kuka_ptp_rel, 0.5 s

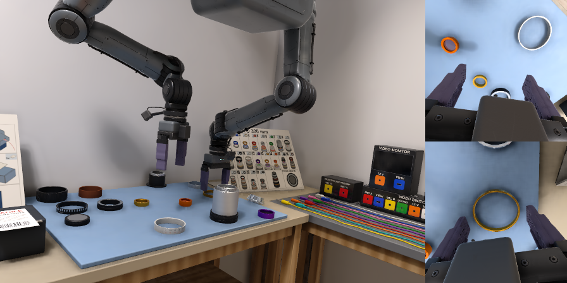R joints -20 -10 -2 92 31 -69 -30, 281 -209 48, 0 0 -100, -2 -100 0, 94. L joints 56 20 -118 116 -67 -46 29, 168 84 167, 0 0 -100, -40 92 0, 94. Torso joints 761. Base. Camera -604 655 334, 73 -68 -10, -68 -73 9

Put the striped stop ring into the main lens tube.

R: PTP_REL {A1 0.13, A2 -0.13, A3 0.23, A4 -0.34, A5 -0.23, A6 0.26, A7 0.02}
L: PTP_REL {A1 -4.90, A2 19.28, A3 8.23, A4 -5.81, A5 12.67, A6 3.51, A7 23.54}
SET_torso({t1 1.6})
